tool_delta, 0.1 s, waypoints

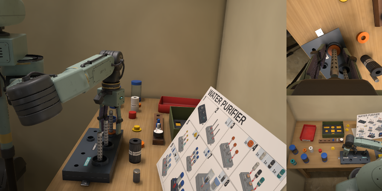R -103 396 895, 0 100 0, 88 0 -47, 50. Base. Camera 459, 1 29 96, 100 -4 0

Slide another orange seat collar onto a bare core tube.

R503500484 B500500500
